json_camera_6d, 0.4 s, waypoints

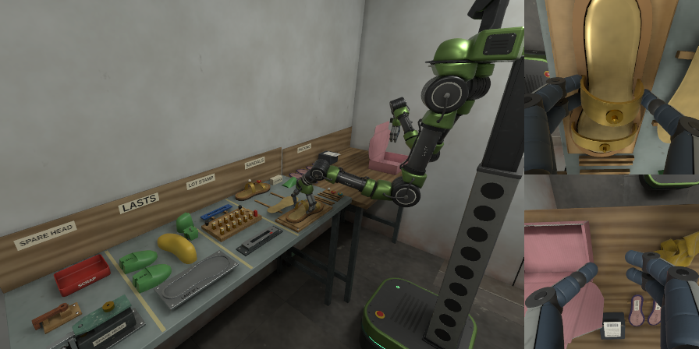R 861 -231 1688, 1 93 37, -65 29 -70, 32, tips 0 -25 145, 12 24 147, -12 24 147. L 199 162 1282, -3 91 41, -72 -30 63, 62, tips 0 39 145, 12 -40 146, -12 -39 146. Base. Camera 1504, -2 -93 -37
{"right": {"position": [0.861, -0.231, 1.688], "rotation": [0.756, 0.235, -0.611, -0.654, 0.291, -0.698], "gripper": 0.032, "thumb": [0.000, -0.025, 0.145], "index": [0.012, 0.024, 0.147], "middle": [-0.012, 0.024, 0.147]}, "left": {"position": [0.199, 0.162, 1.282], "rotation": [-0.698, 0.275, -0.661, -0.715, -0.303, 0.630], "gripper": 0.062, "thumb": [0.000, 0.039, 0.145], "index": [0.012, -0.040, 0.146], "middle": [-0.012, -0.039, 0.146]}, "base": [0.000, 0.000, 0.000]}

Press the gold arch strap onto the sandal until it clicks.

{"right": {"position": [0.860, -0.231, 1.688], "rotation": [0.756, 0.233, -0.612, -0.654, 0.293, -0.697], "gripper": 0.032, "thumb": [0.000, -0.025, 0.145], "index": [0.012, 0.024, 0.146], "middle": [-0.012, 0.024, 0.147]}, "left": {"position": [0.200, 0.178, 1.288], "rotation": [-0.700, 0.278, -0.658, -0.714, -0.297, 0.634], "gripper": 0.047, "thumb": [0.000, -0.001, 0.131], "index": [0.012, -0.007, 0.138], "middle": [-0.012, -0.006, 0.137]}, "base": [0.000, 0.000, 0.000]}
